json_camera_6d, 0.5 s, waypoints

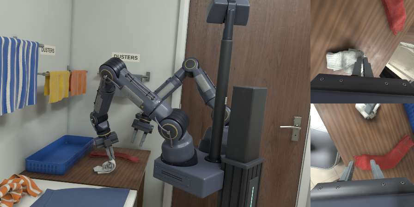R -103 218 1611, -34 94 -5, -88 -30 38, 44. L -223 274 1480, 24 94 24, 92 -30 26, 5. Base. Camera 552, 8 -99 -13
{"right": {"position": [-0.103, 0.218, 1.611], "rotation": [-0.343, -0.175, -0.923, -0.876, -0.296, 0.381], "gripper": 0.044}, "left": {"position": [-0.223, 0.274, 1.480], "rotation": [-0.322, -0.159, 0.933, 0.915, -0.303, 0.265], "gripper": 0.005}, "base": [0.000, 0.000, 0.000]}

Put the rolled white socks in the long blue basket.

{"right": {"position": [-0.103, 0.218, 1.611], "rotation": [-0.343, -0.175, -0.923, -0.876, -0.296, 0.382], "gripper": 0.044}, "left": {"position": [-0.253, 0.259, 1.454], "rotation": [-0.479, -0.163, 0.863, 0.621, -0.757, 0.201], "gripper": 0.001}, "base": [0.000, 0.000, 0.000]}
